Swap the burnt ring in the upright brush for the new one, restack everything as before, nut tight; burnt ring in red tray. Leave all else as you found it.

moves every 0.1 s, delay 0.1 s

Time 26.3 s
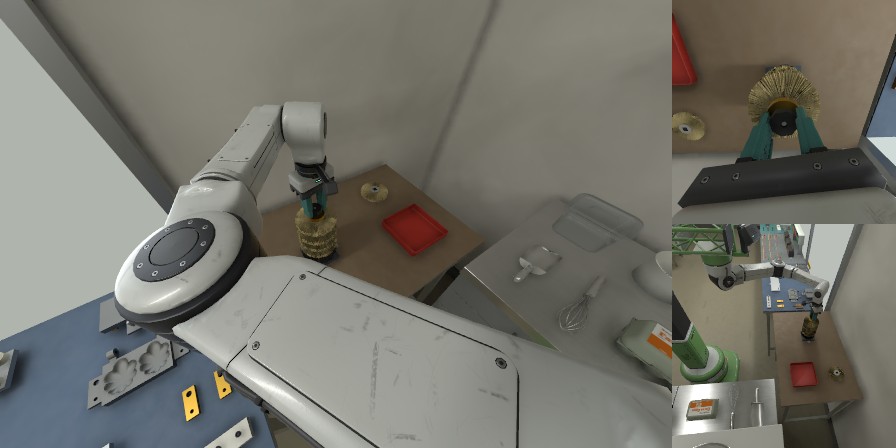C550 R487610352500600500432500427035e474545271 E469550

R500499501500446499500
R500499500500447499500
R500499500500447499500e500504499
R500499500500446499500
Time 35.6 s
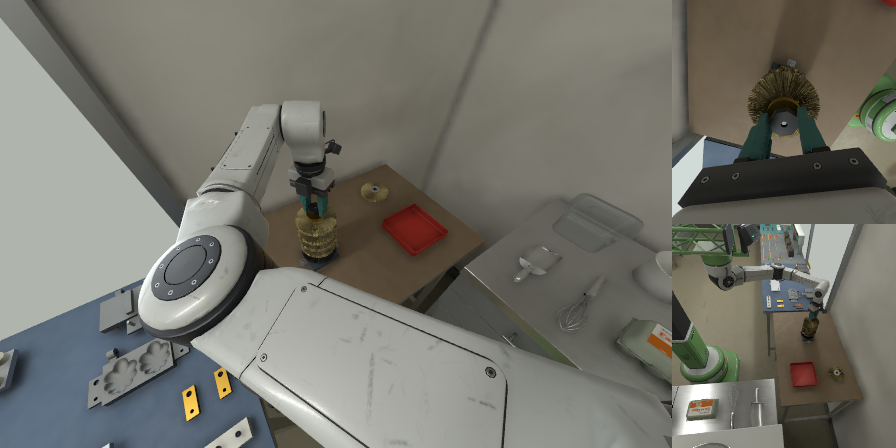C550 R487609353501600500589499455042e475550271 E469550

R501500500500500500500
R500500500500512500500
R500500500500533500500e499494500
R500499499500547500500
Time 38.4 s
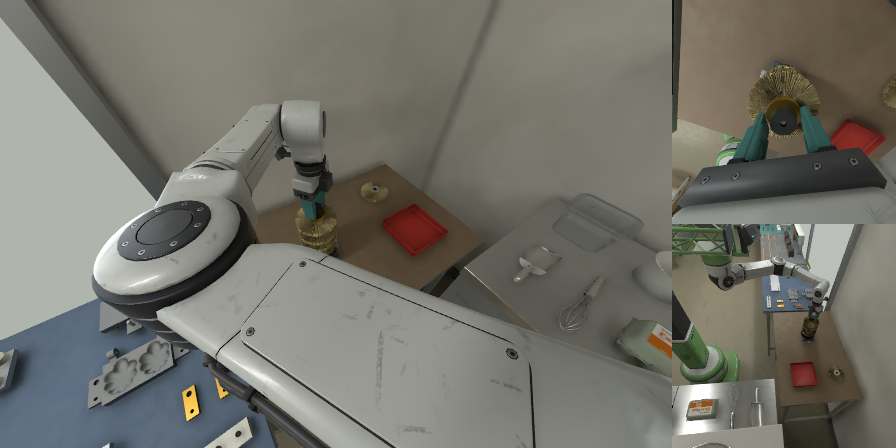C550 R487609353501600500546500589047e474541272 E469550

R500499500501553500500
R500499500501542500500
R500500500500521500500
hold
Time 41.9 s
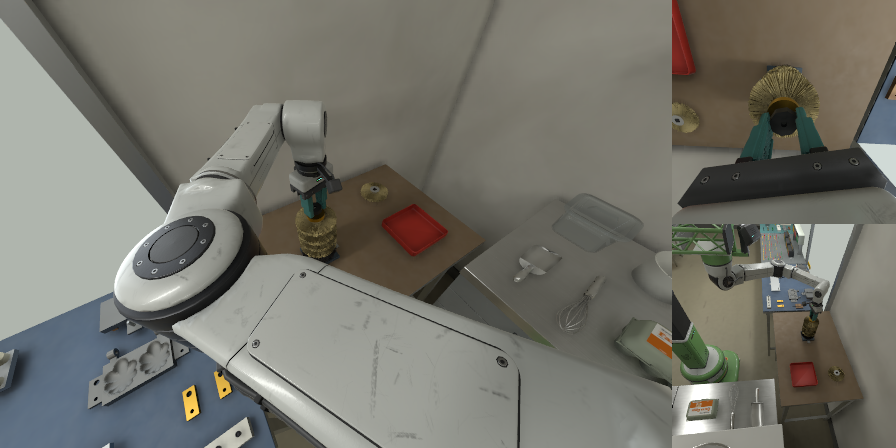C550 R487609353500600500439499421035e474544271 E469550

R500500500501447499500e500505498
R500500500501447499500
R500500500501446499500
R500500500501446499500e500505499
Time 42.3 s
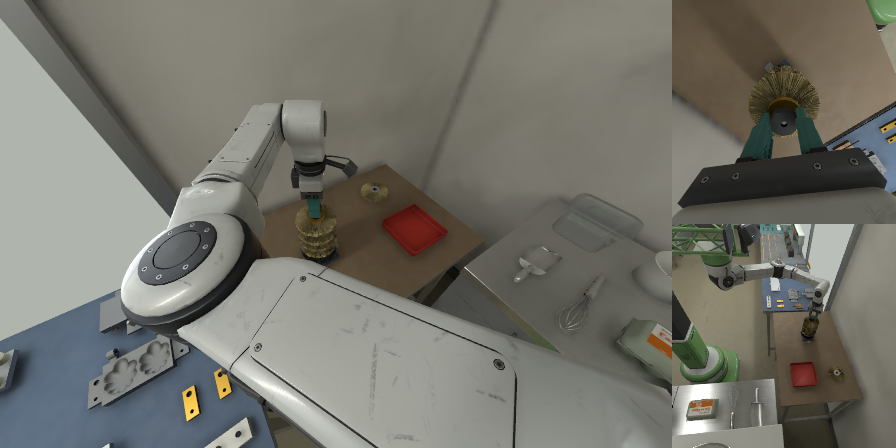C550 R487609353500600500513500401035e475546271 E469550

R500500500501447500500
R500500500500447500500
R500500500500458500500e500503498
R500500500501479500500
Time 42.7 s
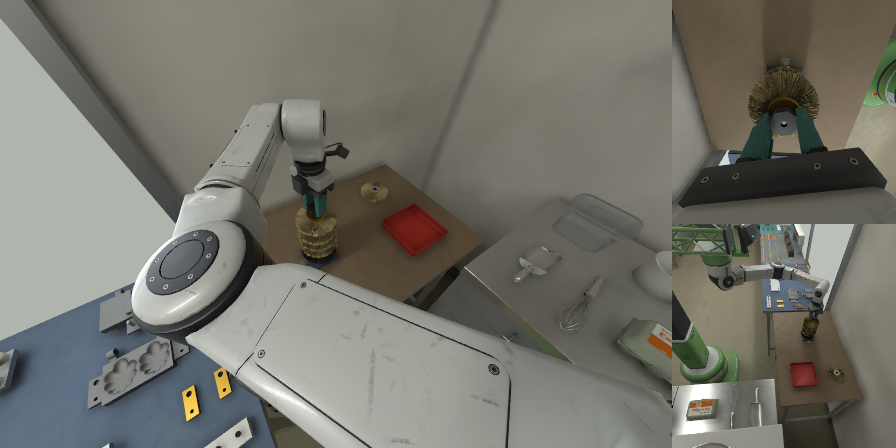C550 R487609353500600500579499439035e475549271 E469550

hold
hold
R500500500500500500512
hold
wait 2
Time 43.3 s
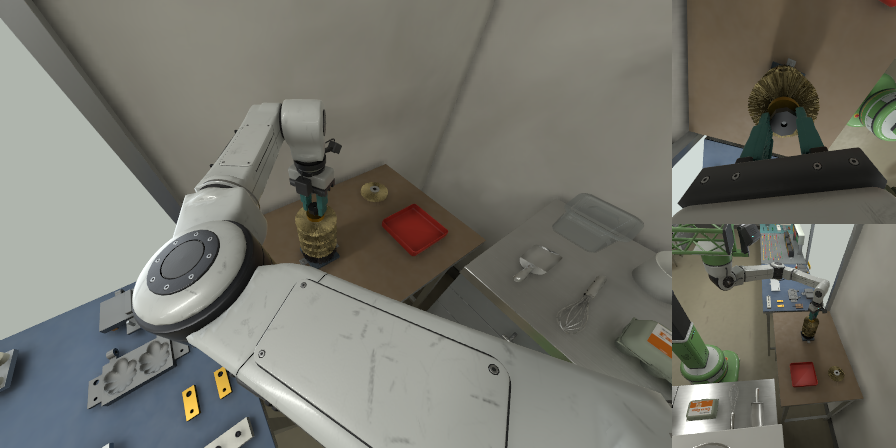C550 R487609353500600500589499455035e475548271 E469550

hold
hold
R500499500501504500500
R500499500501522500500
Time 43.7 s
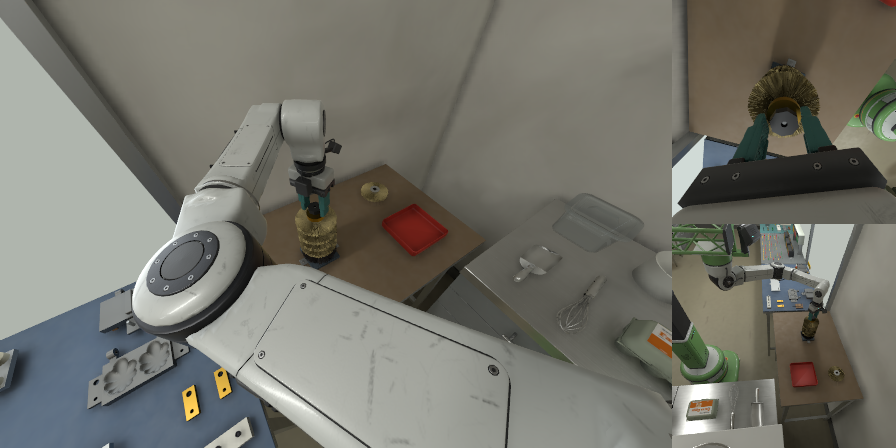C550 R487609353500600500589499455047e475548271 E469550

R500500499500541500500
R501500500500551500500e499494500
R501499500500553500500
R500499500500553500500
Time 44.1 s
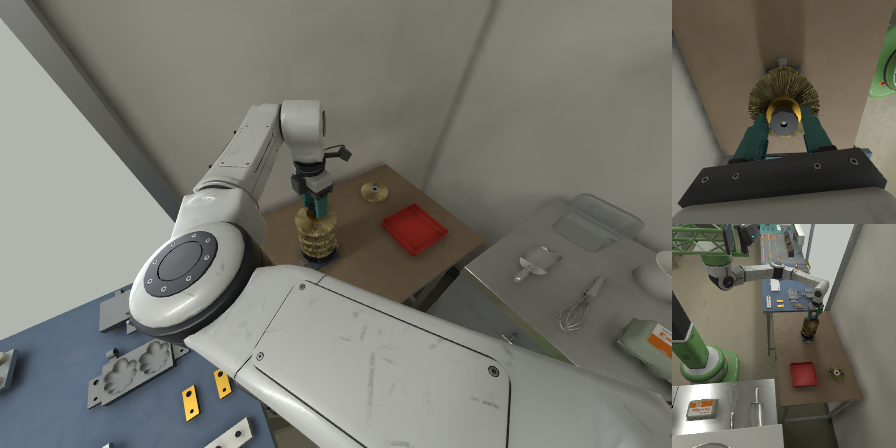C550 R487609353501600500557500417047e475548271 E469550

R500500500500553500500e499495499
R500500500500554500500
R500499499500554500500
R500500500501553500500e499496500
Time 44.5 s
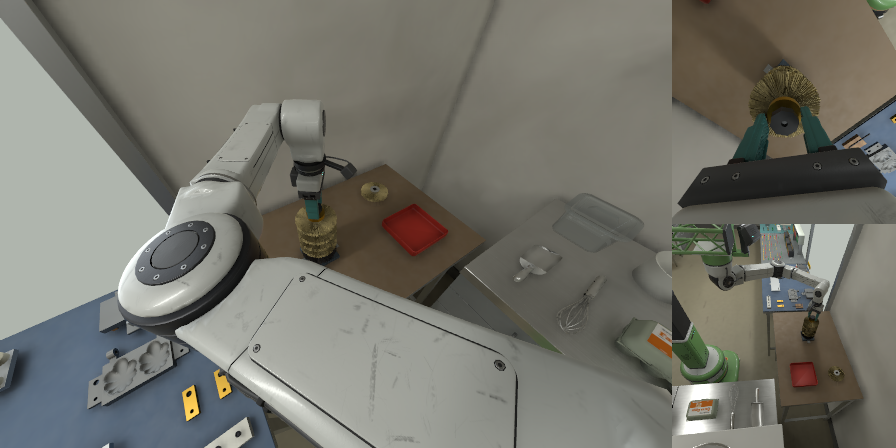C550 R487609353501600500481500402047e475545271 E469550

R500500500501553500500
R500499500500553500500
R501500499500553500500e500496502
R501500500500553500500
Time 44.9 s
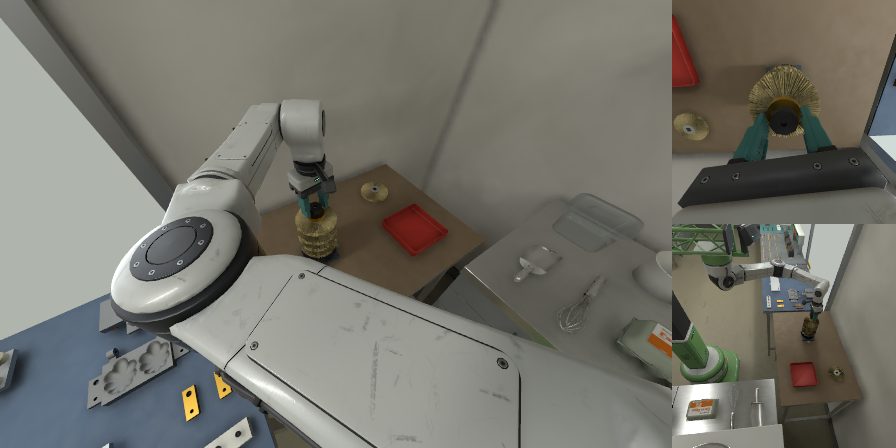C550 R487609353501600500417501443047e474544271 E469550

R500499500501554500500
R500499500501554500500e499496499
R500500499501553501500
R500500500500553501500
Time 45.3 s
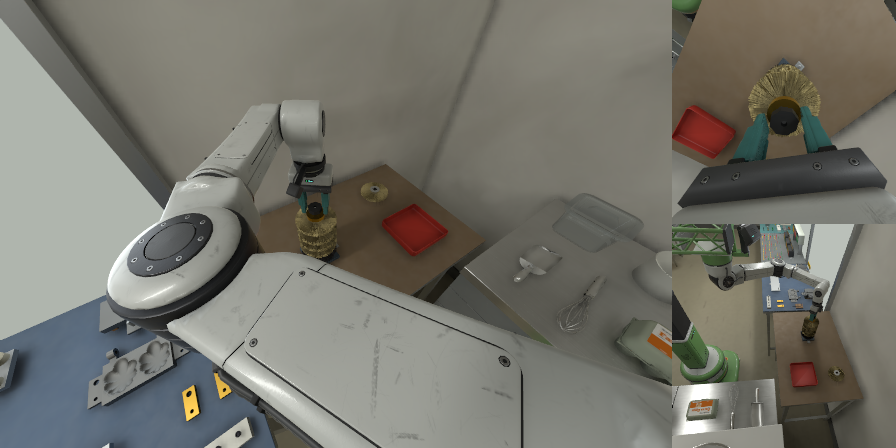C550 R487609353501600500402501519047e474543271 E469550

R500500500500553500500e500496501
R500499500500553500500
R500499500501553500500
R500500500501553500500e499498499
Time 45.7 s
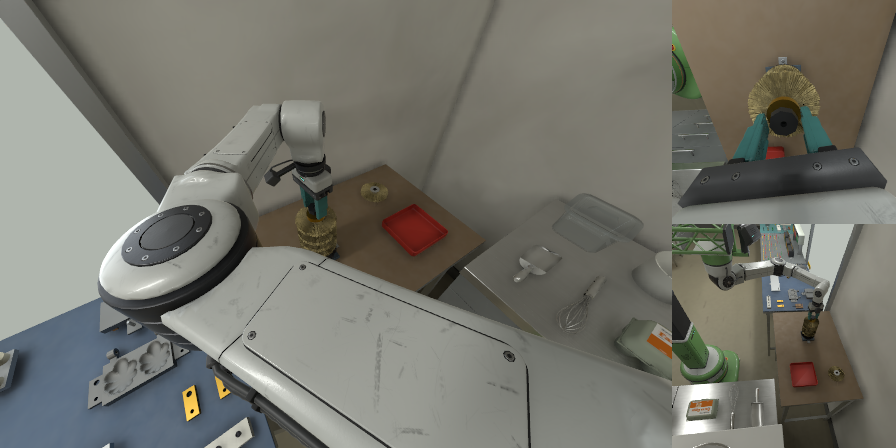C550 R487609353501600500443500582047e474542272 E469550

R500500500500553500500
R500499499500554501500
R501499500500554500500e500497500
R500500500500553500500
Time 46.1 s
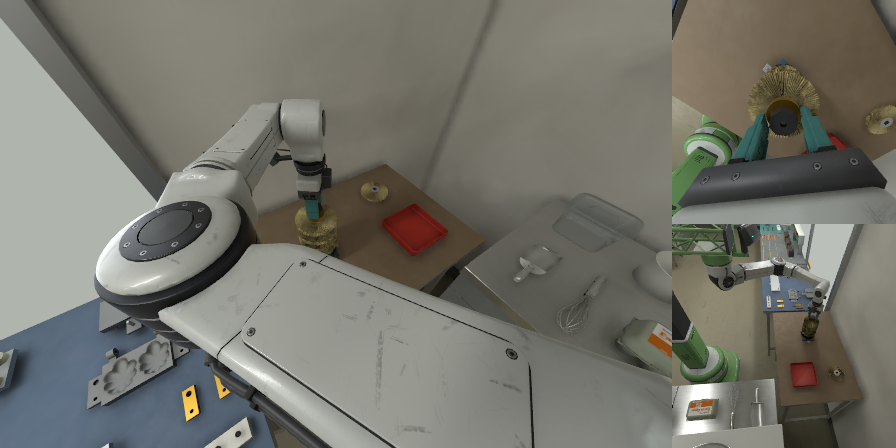C550 R487609353500600500518500598047e474541272 E469550

R500500500501553500500e500498501
R500500500501553500500
R500499499501550500500
R501499500500532500500e500498501
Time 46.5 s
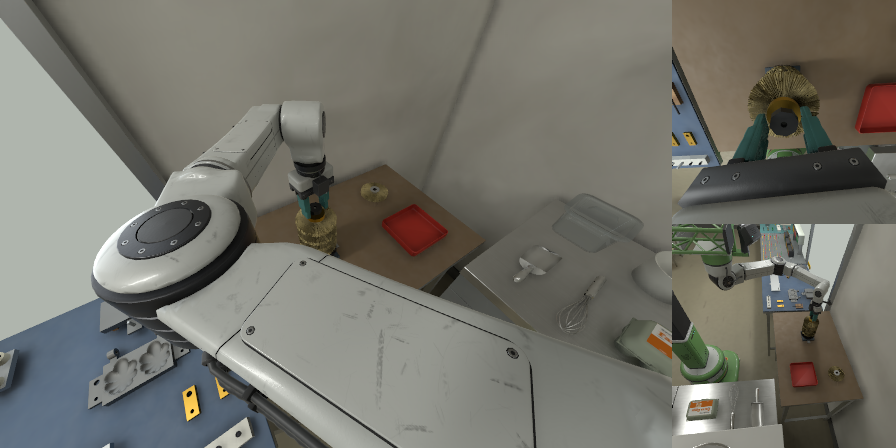C550 R487609353501600500582499557047e474541272 E469550

hold
hold
R500500500500500500460
R500500500500500500460
R500500500500500500460
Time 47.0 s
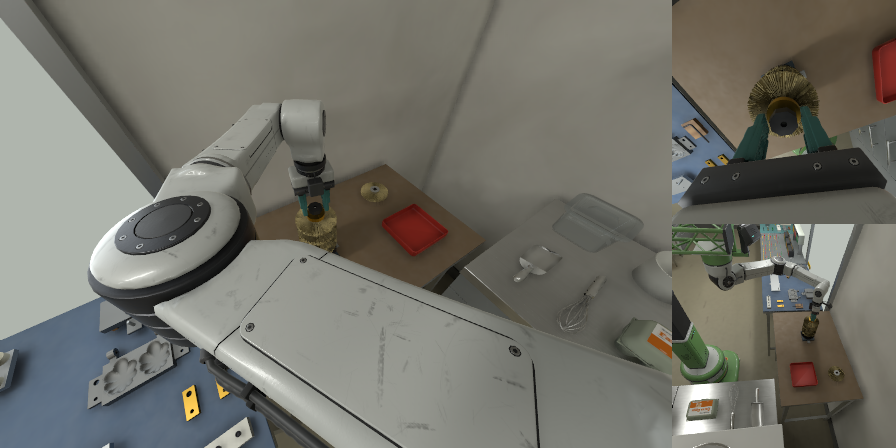C550 R487609353501600500595499531047e474540272 E469550

hold
hold
R500500499500500500461
hold
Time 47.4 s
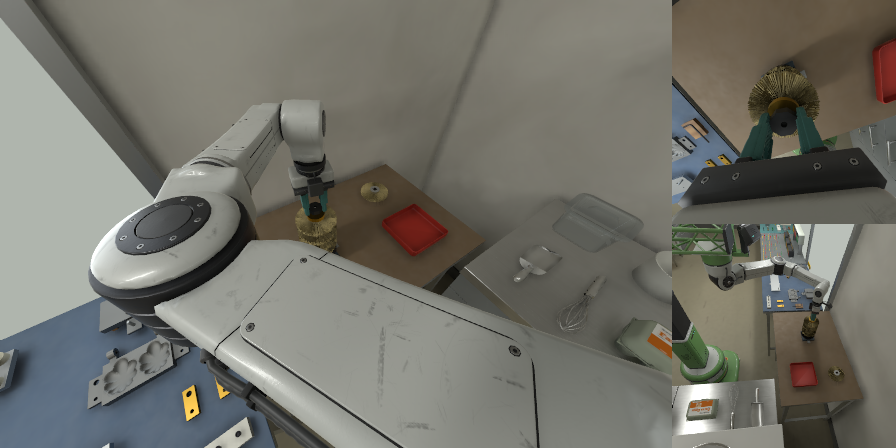C550 R487609353501600500595499531035e474540272 E469550

hold
R501500500500496500500
R501500500500478500500
R501499500500459500500e500500500
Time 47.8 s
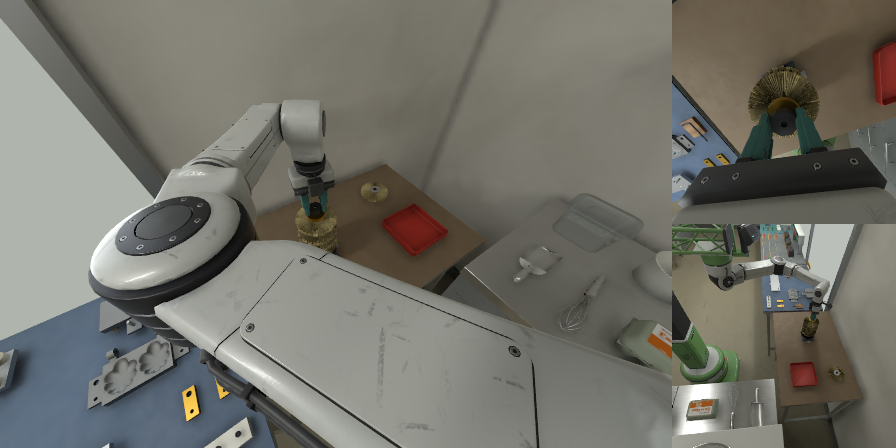C550 R487609353500600500593500537035e474540272 E469550

R500499499500449500500
R500499499500447500500e500501501
R501499500500447500500
R501499500500447500500e500500500
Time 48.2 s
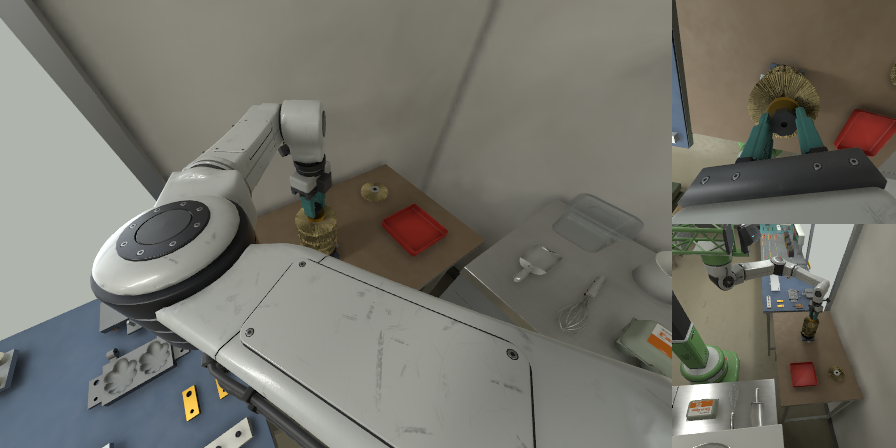C550 R487609353500600500544500590035e474541271 E469550

R501499500500446499500
R501499500500446499500
R501499500499447499500e500499500
R501498500500447499500
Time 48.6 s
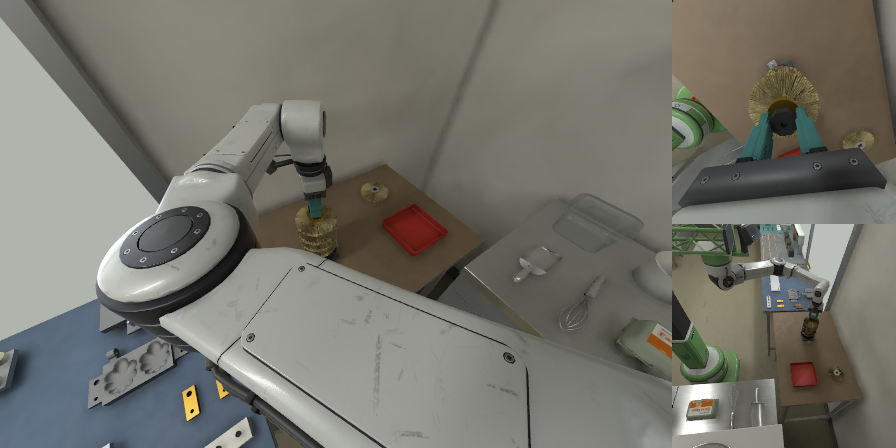C550 R487609353500600500468500595035e474542271 E469550

R501498500500447499500
R501498500499447499500
R501498501500446499500e501503501
R501498501500446499500
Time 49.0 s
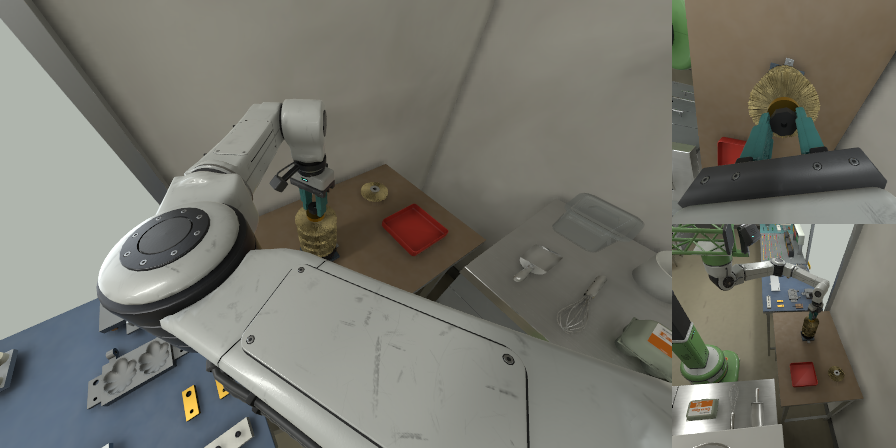C550 R487609352500600500411500545035e474542271 E469550

R501498501500447499500e500499500
R500498501500447499500
R500498501500447499500
R500498501500446499500e500502498
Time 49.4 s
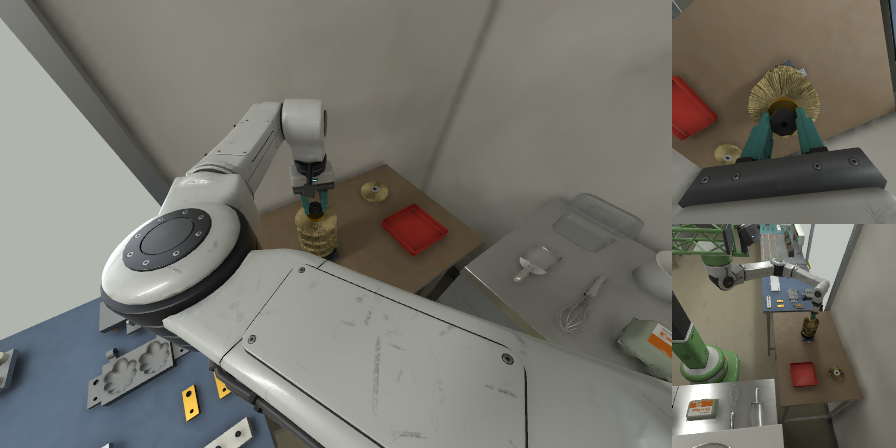C550 R487609352500600500405500468035e474542271 E469550

R500497501500446499500
R500497501500447499500
R500497501501447499500e500504499
R500497501501450499500
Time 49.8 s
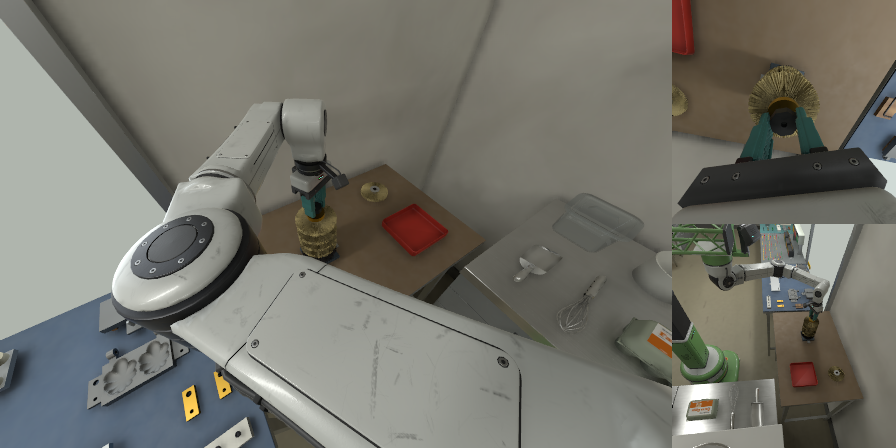C550 R487609352500600500455500411035e474544271 E469550

R500498500500468499500
R500500500500488500500
hold
hold
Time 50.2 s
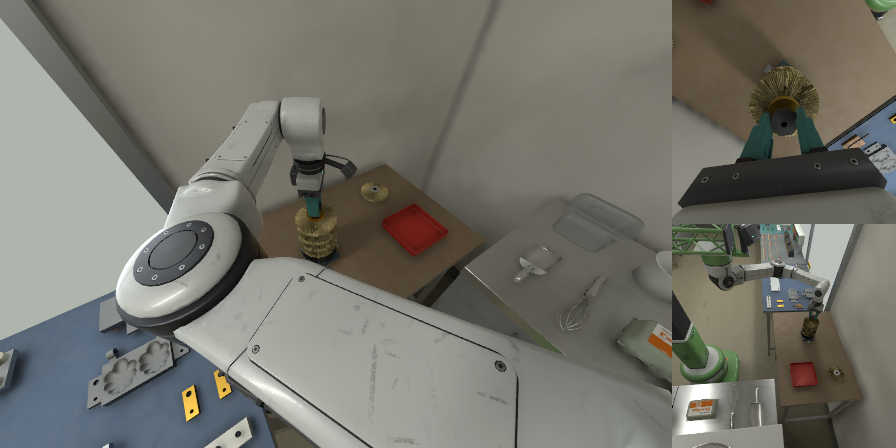C550 R487608353501600500492500400035e474545271 E469550

R500493500
R499486499500501500500
R498481496500504500500
R495481491500510500500e494487491
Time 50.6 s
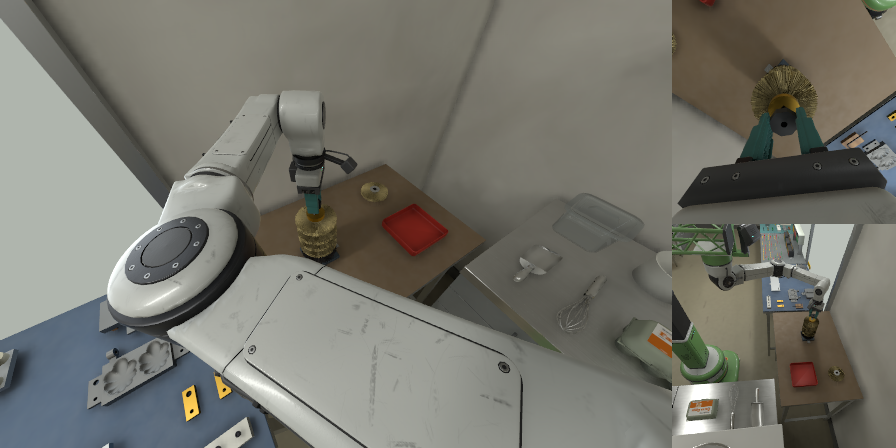C550 R487604352500600500491500400035e474544271 E469550

R491490482500520500500e491491482
R486502473500530500500e489498473
R482513466500539500500e488504465
R480519462500545500500
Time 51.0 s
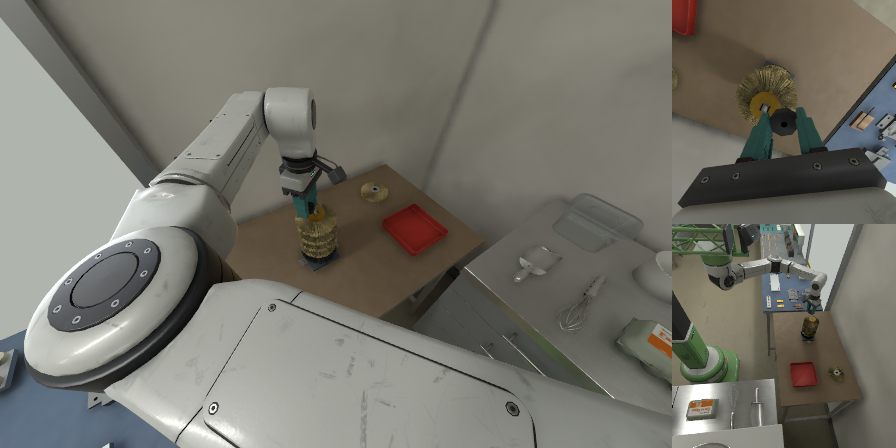C550 R482602344500600501457501410035e471541264 E469550

R481525464500548500500
R483531467500549500500e495512469
R486536471500549500500e497512473
R487540474500549501500e499514476
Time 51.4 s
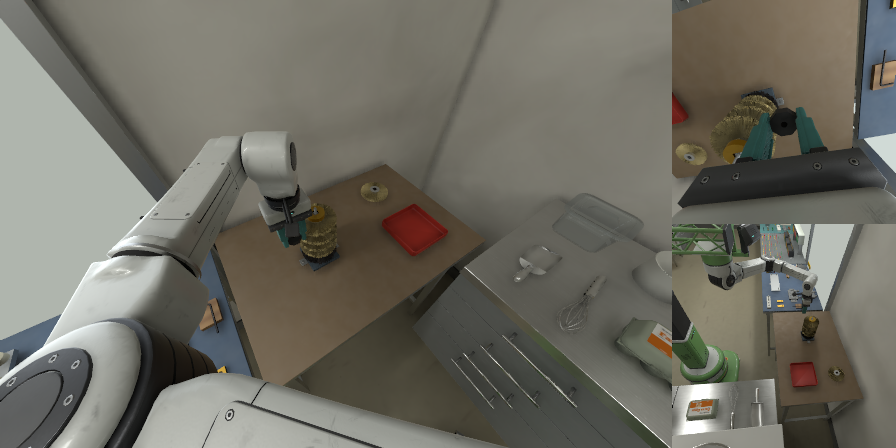C550 R475614329501600500409501459035e467546248 E469550

R487543476500549501500e501517480
R487543476500549500500e502517482
R487543476500549500500e503516483
R488543477500549500500e503514484
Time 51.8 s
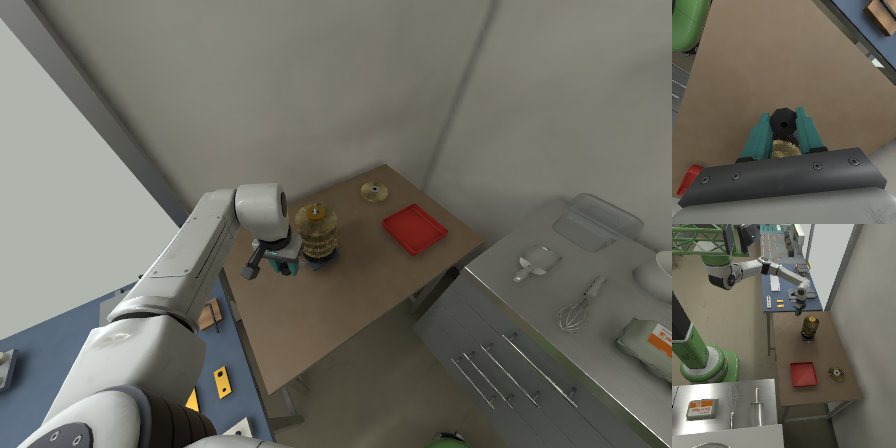C550 R469632318501600500404501529035e467552239 E469550

R489544478501547500500e504516487
R490544479501542500500e505518489
R492541486500529501500
R496537493500516501500
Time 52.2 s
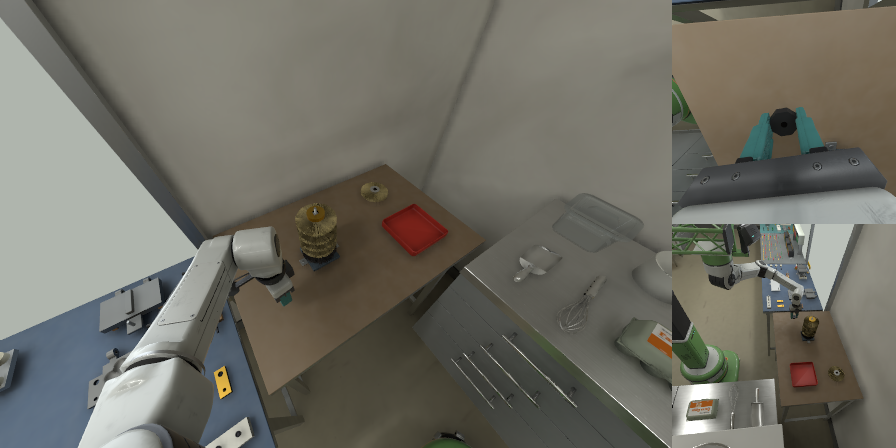C550 R464652309501600500441501580035e469559234 E469550

R499526498
R500515499500502500500
R500507499
hold
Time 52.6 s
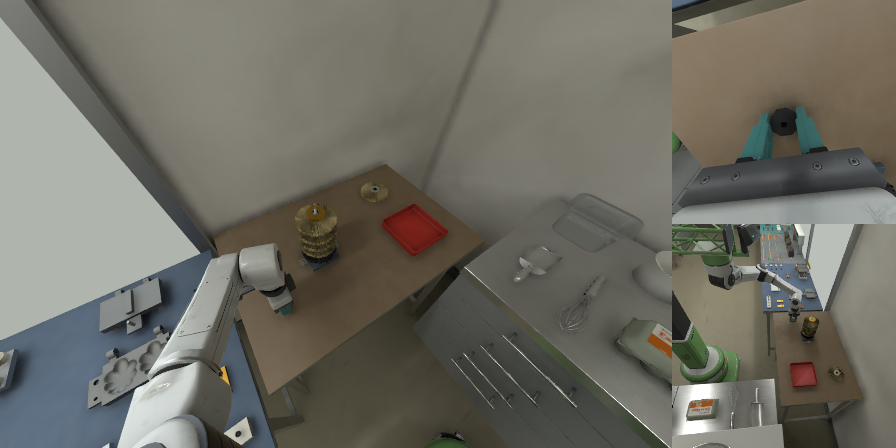C550 R464661308501600500449501586035e471566235 E469550

hold
Re502505499
R501501500e508517493
Re513527490
Re516531490
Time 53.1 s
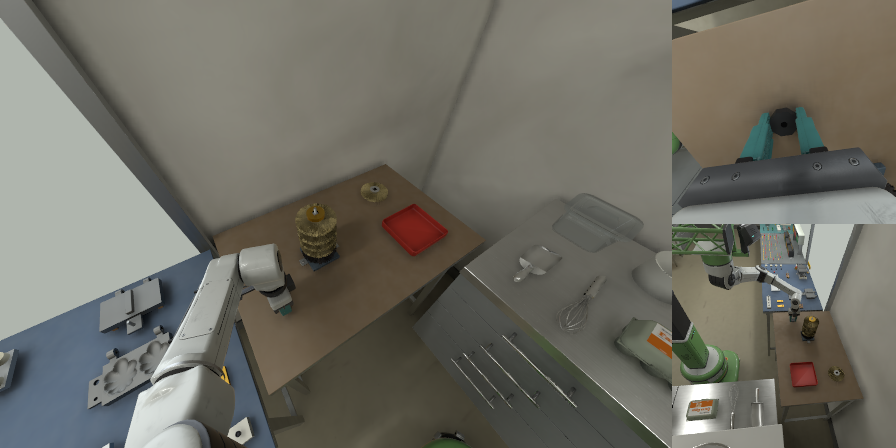C550 R464662308500600500449500586035e473569233 E469550

R500501500e517530492
Re519529494
Re520529496
Re521528498
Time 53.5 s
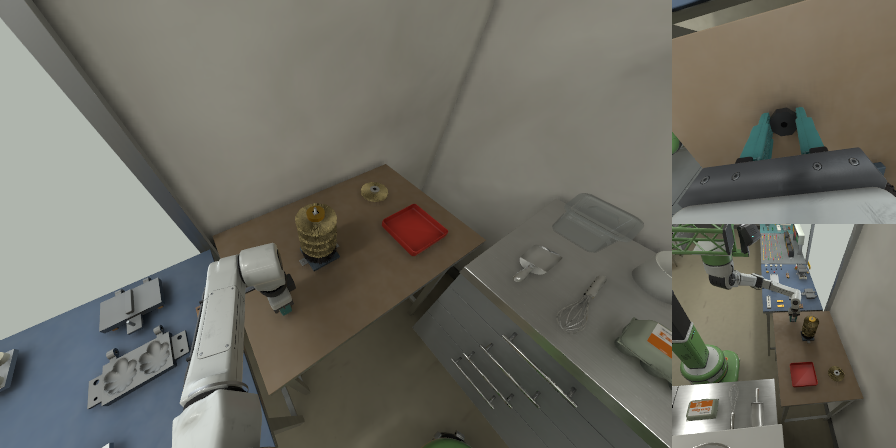C550 R464661308501600500449500586035e480581230 E469550

Re521526500
hold
hold
R500501500500500500516
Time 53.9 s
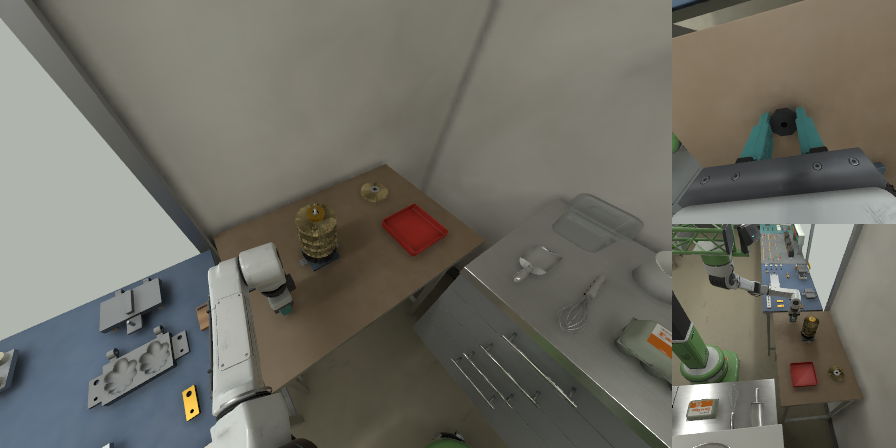C550 R464662308501600500449500586035e487591230 E469550

hold
hold
hold
R500501500
hold
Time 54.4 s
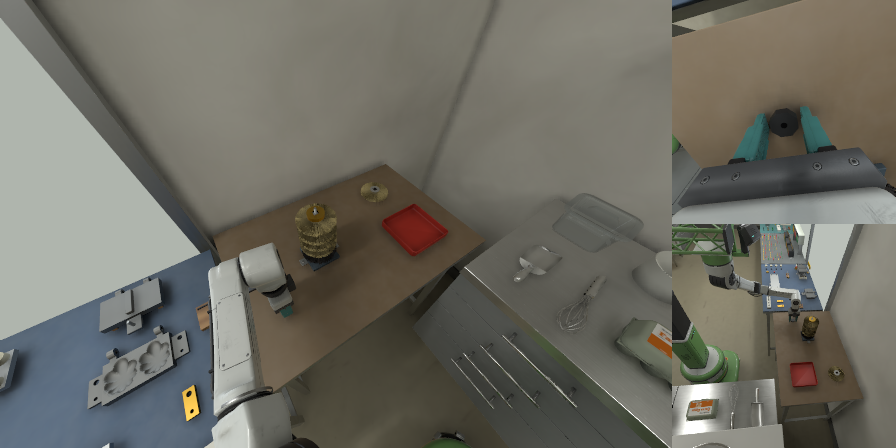C550 R464662308501600500449500586050e487591230 E469550

hold
R500494500
R500486500500500500516
R502473502500505501500
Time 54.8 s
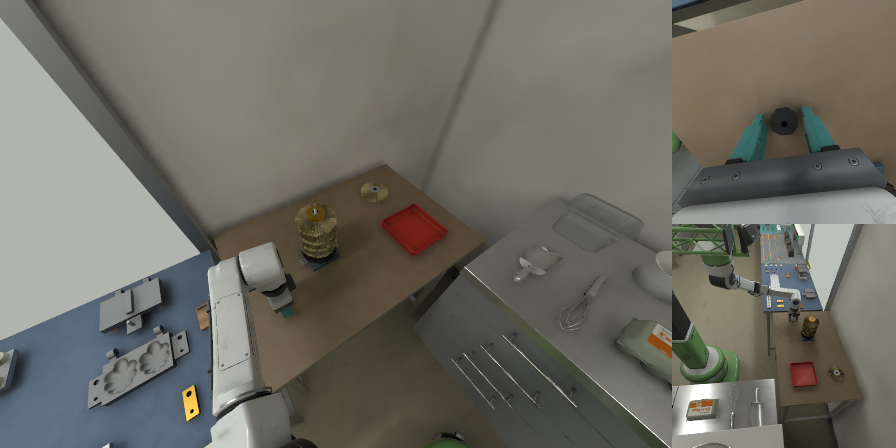C550 R464660308501600500449500586051e487591229 E469550

R505461506499513503500
R510454512498524505500
R514452518498535507500
R516452522499541509500
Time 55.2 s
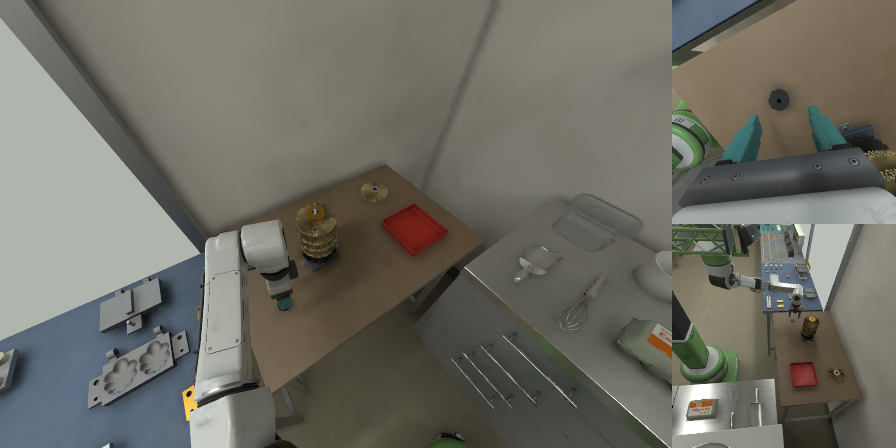C550 R467644312495600499472499596067e482585230 E469550

R517451523500543510500
R518451524501542510500
R518452525503542510500
R520455529508540514500
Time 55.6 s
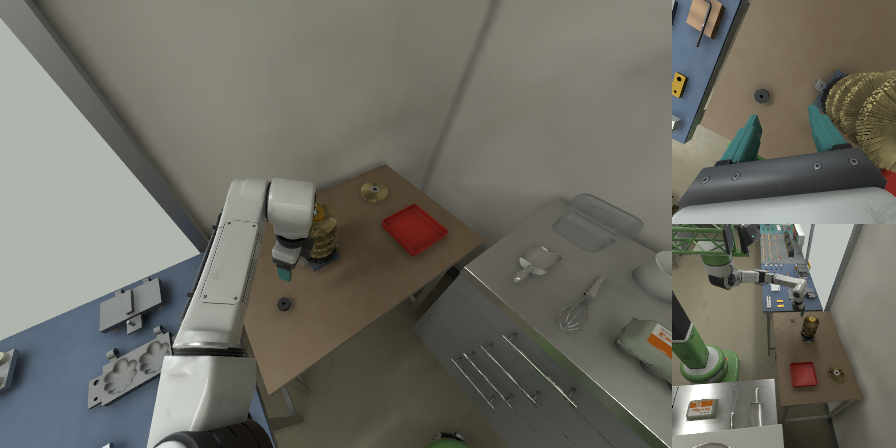C550 R474623322481598507534499594067e474571235 E469550

R523459535514536520500
R526469541521529525500
R528478545529522528500
R525485538529514524500
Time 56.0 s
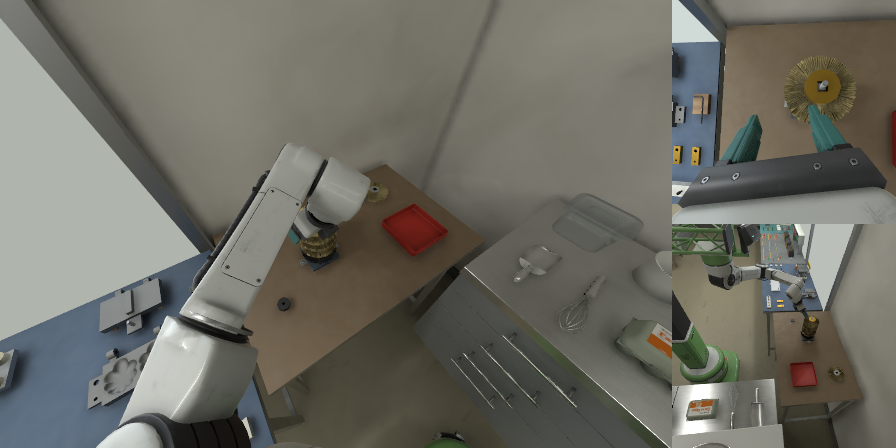C550 R484608338463583542575500566067e470562238 E469550

R519491526523507517500
R510496515514502509500
hold
hold
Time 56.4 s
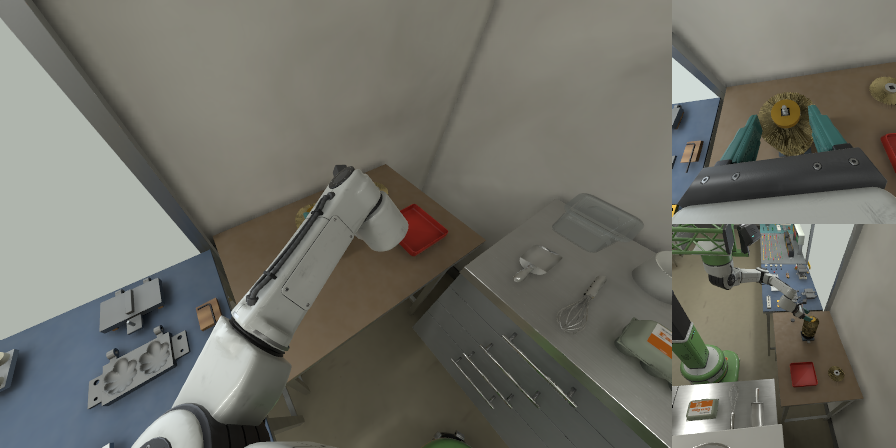C550 R491604348453558567581500558067e473569238 E469550

R500500499500500500500
hold
hold
R499500501
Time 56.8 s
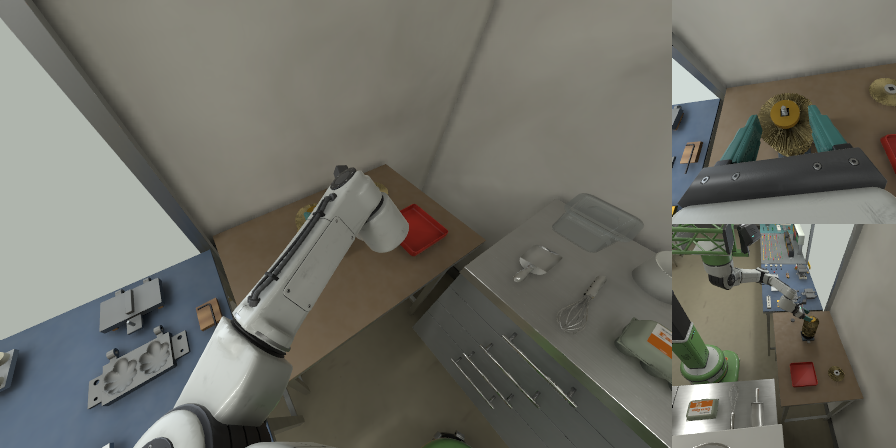C550 R491604348453558567581499558067e473569238 E469550

R498503503
R496506506500500501500
R492510511
R490513514500501500460
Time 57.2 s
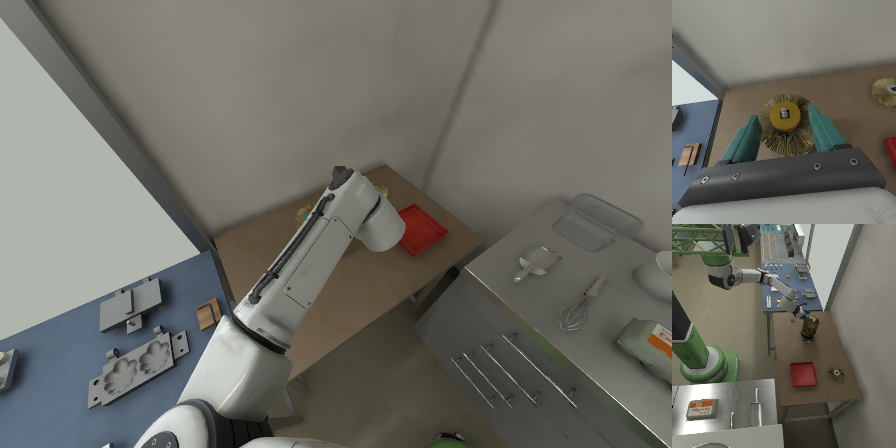C550 R489606349452557567581500558067e473569239 E469550

R492512513500501500460
R494508508500500500460
R497504504
hold
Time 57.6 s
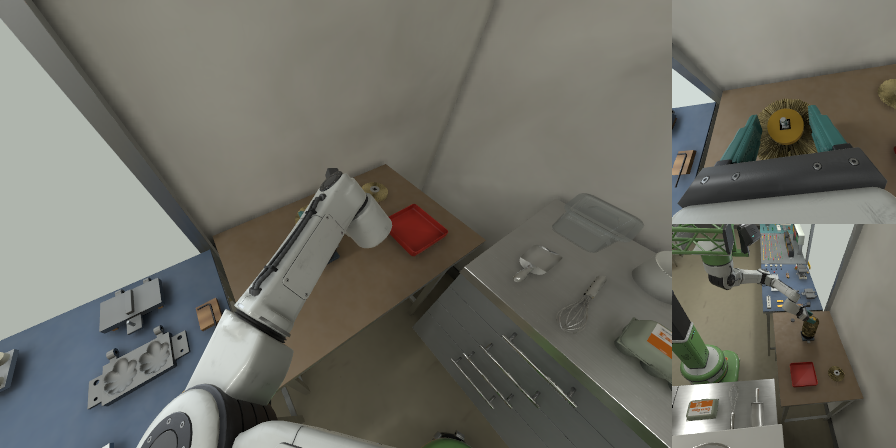C550 R486611354453557567582500558067e474570241 E469550

hold
hold
hold
hold
R500500500500500500460
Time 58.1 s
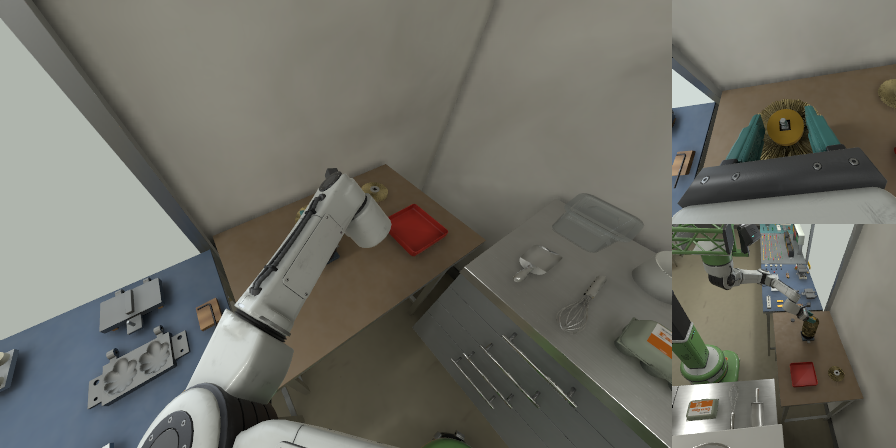C550 R486611354453557567582500558053e474570242 E469550

R500500500500500500460
R500500500500500500490
R501500500500500500490
R501500500500500500490
R500496500
R500490500
R501479500
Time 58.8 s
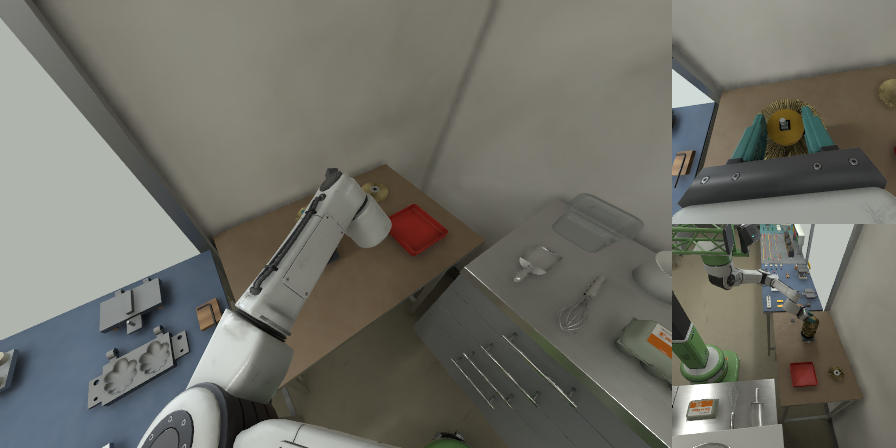C550 R486610354453558567582500558049e474570242 E469550

R502470501
R506471503e497490508
R512480508
R521493515501499500500
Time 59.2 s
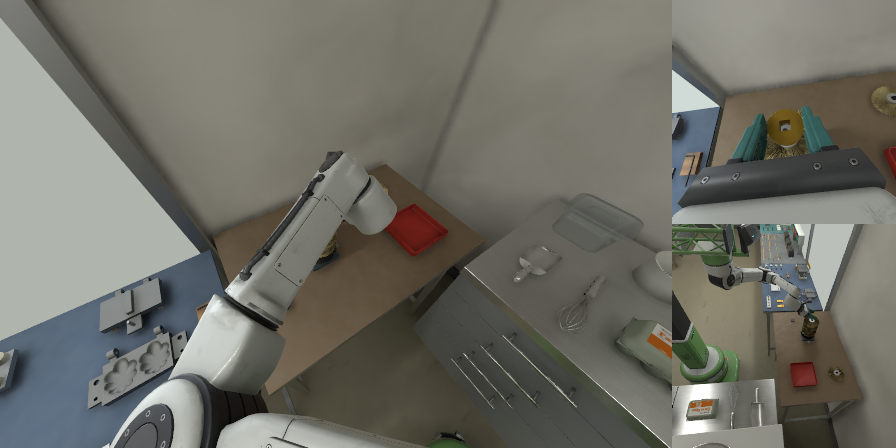C550 R487600355453558567582500558049e472565244 E469550

R531504522501498500500
R536514526500498501500
R536521528500498501500
R528529528500498500500
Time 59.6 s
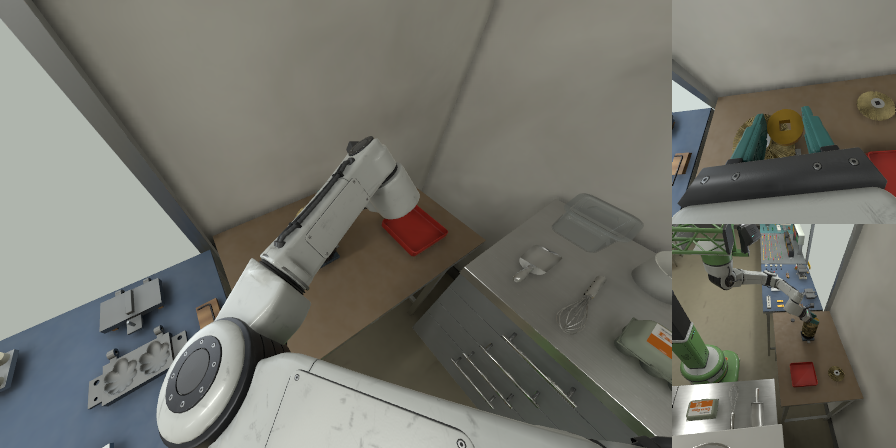C550 R499601363451557566581500559049e477568258 E469550

R518538526500498500500
R508544523500498500500
R501548520501498500500
R496549518
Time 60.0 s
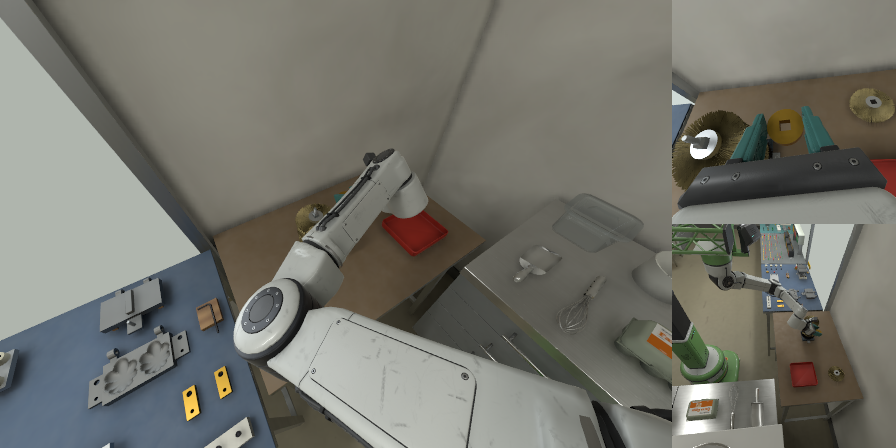C550 R507617375449557564578500562049e487576271 E469550

R495550518500499500500
R495549518500498500500
R495550517500498500500
R496547512
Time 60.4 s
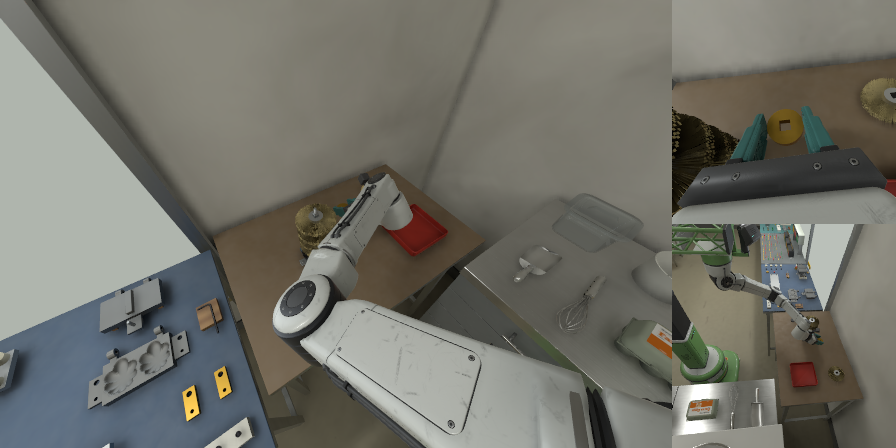C550 R506638383447557563577500564049e495583276 E469550

R497542507
R498533503
R499522501
R499511500
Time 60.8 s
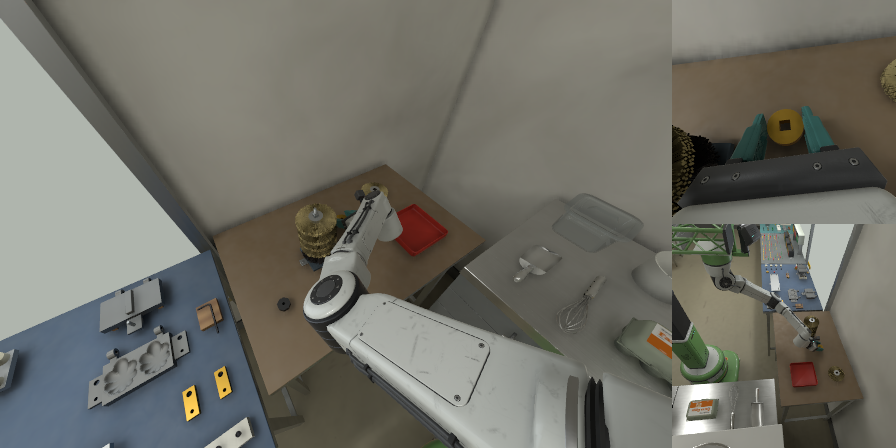C550 R505657387447557562576500565049e504589280 E469550

hold
hold
R499501499500499500517
hold
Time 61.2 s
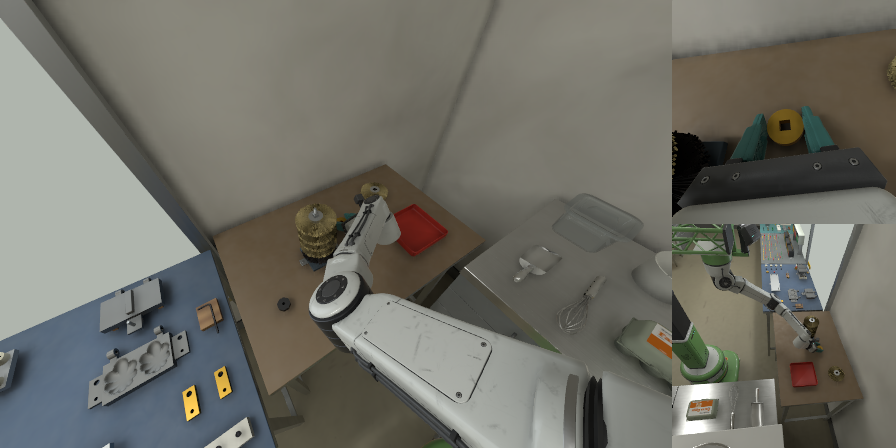C550 R505659387447557563576500565049e505589280 E469550

hold
hold
R500499500
hold
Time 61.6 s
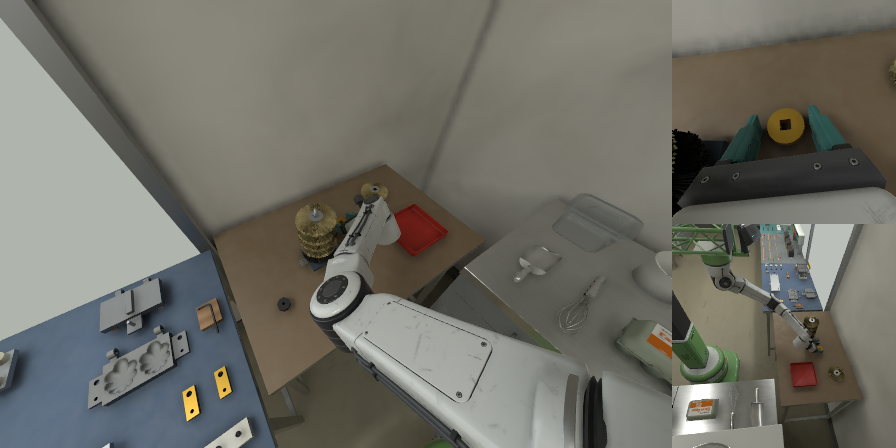C550 R505660387446557562576500565066e506590280 E469550

R501498499
R504495495
R509490490
R513480481
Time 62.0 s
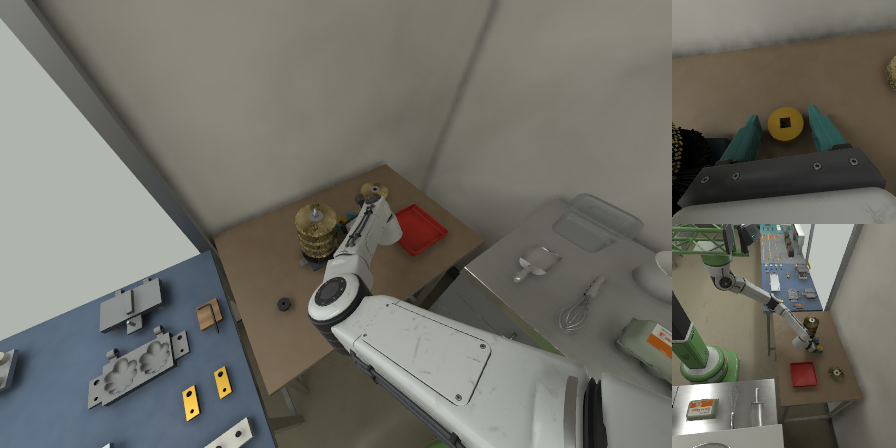C550 R506658385446557562576500565066e505590280 E469550

R515471474500501500490
R512463470
R509459468500501500500
R508457467500502500500
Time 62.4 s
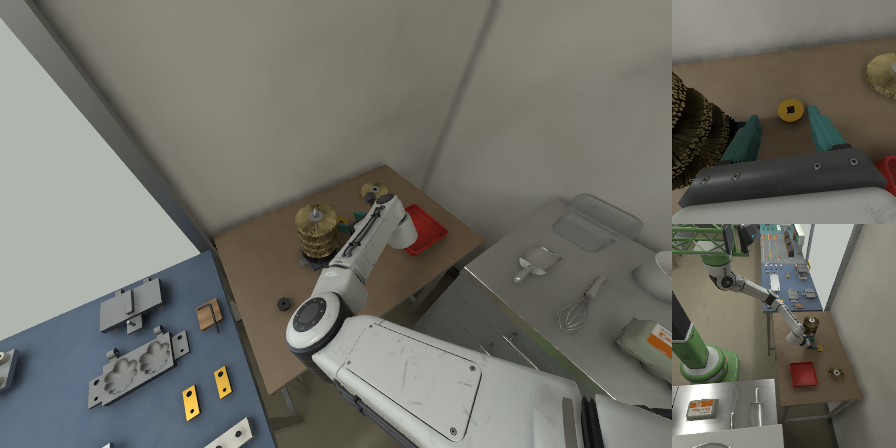C550 R511645374447557563577500564061e498589271 E469550

R508457467500502500500
R508457467
R506457468500501500500
R500457468499502500500
